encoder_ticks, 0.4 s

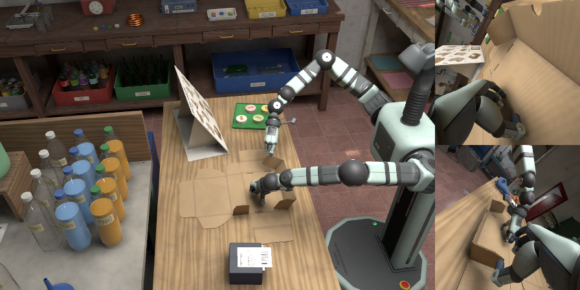R joints 131 36 31 96 -2 -31 -78, 539 -118 913, 9 20 -98, 33 92 22, 26, tips 14 13 91, 13 65 92, 5 37 62, -8 34 55. L joints 110 9 37 64 6 -33 -83, 624 36 820, 14 6 -99, -23 97 2, 25, tips 16 -13 90, 14 -64 90, 5 -37 63, -9 -34 55. Torso joints 617. Base. Camera 831 1120 2069, -4 -75 -65, -99 9 -5
3539,2458,2405,3143,2021,1701,1160,26,14,13,91,13,65,92,5,37,62,-8,34,55,3299,2152,2472,2773,2117,1671,1101,25,16,-13,90,14,-64,90,5,-37,63,-9,-34,55,617,0,0,2048

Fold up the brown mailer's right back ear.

3476,2407,2398,2956,2001,1648,1134,26,13,13,91,13,66,92,5,37,62,-8,34,55,3277,2136,2462,2752,2125,1666,1099,32,16,-12,90,12,-77,96,5,-37,63,-9,-34,55,616,0,0,2048
